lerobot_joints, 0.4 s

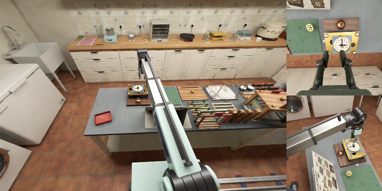R joints -10 98 158 174 0 -99 10, 820 141 287, 0 0 -100, 0 100 0, 34. Torso joints 711. Base. Head -2 48. Camera 34 167 900, 67 -3 -74, -4 -100 0
{"j1.pos": -10.4, "j2.pos": 98.2, "j3.pos": 157.9, "j4.pos": 174.5, "j5.pos": -0.1, "j6.pos": -98.5, "j7.pos": 10.4, "grip.pos": 35, "t1.pos": 711.0, "forward.pos": 0.0, "left.pos": 0.0, "turn_left.pos": 0.0, "pan.pos": -2.5, "tilt.pos": 47.6}

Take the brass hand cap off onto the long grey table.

{"j1.pos": -12.7, "j2.pos": 92.4, "j3.pos": 178.4, "j4.pos": 194.5, "j5.pos": 0.0, "j6.pos": -92.4, "j7.pos": 12.8, "grip.pos": 36, "t1.pos": 711.1, "forward.pos": 0.0, "left.pos": 0.0, "turn_left.pos": 0.0, "pan.pos": -2.5, "tilt.pos": 47.6}
